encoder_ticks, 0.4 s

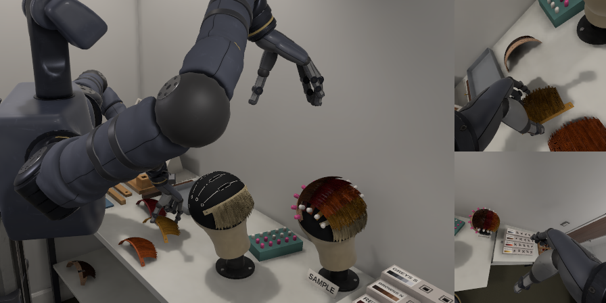R joints 130 40 -84 100 94 -97 60, 487 -148 618, 0 0 -100, 100 0 0, 96, tips 15 -12 123, 21 106 124, 4 106 125, -13 107 122, -28 104 102. L joints 70 89 -118 122 36 -47 85, 303 404 65, -31 -13 -94, -86 -40 33, 53, tips 15 1 125, 15 -91 126, 6 -43 69, -10 -40 61, -21 -40 55. Torso joints 755. Base. Camera 189 -1001 849, 20 91 -36, 98 -21 3
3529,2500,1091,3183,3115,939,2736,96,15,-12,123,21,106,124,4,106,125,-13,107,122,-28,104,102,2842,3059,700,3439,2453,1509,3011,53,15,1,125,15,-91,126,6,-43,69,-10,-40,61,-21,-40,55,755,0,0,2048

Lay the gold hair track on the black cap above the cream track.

3528,2500,1091,3182,3115,939,2736,96,15,-12,123,21,106,124,4,106,125,-13,107,122,-28,104,102,2919,3130,838,3552,2644,1335,2742,38,15,-10,126,15,-81,126,6,-43,64,-10,-41,58,-21,-41,52,755,0,0,2048
